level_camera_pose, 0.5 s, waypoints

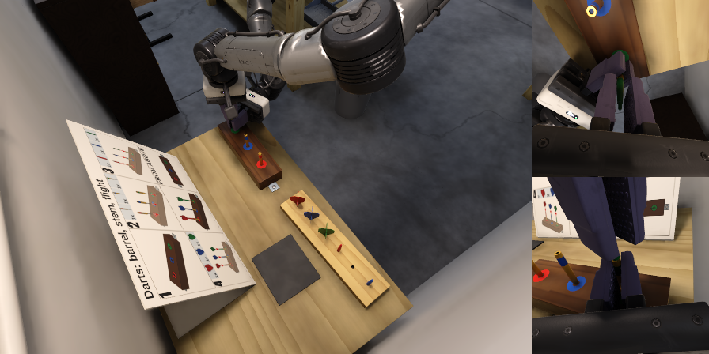R -129 632 551, -59 0 -80, -80 0 59, 7. L -129 583 551, 0 100 0, -100 0 -4, 13. Camera 702, -6 86 51, 100 6 0
R468658388441500420420500559007 L468646388500600500400500496013

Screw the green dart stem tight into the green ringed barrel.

R468658388441500419419500559000 L468646388500600500416500446000
